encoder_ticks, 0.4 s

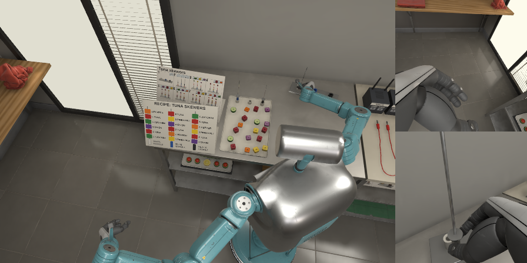R joints 54 64 -63 88 17 -67 146, 584 -535 104, 69 -2 -72, -3 -100 0, 2, tips 15 36 124, 16 60 125, 7 45 63. L joints 110 115 -68 70 102 -96 36, 218 684 340, 37 -64 -67, -52 -74 42, 36, tips 15 -21 125, 21 -72 126, 4 -72 125. Torso joints 353. Base. Camera -176 470 1433, 49 -19 -85, -45 -89 -6
2660,2775,1332,3045,2240,1283,3712,2,15,36,124,16,60,125,7,45,63,3295,3361,1271,2848,3206,951,2458,36,15,-21,125,21,-72,126,4,-72,125,353,0,0,2048

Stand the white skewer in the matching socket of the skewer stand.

2694,2729,1340,2903,2253,1325,3674,0,16,45,121,17,51,122,7,45,62,3296,3362,1270,2848,3206,952,2457,36,15,-22,125,21,-73,126,5,-73,125,353,0,0,2048
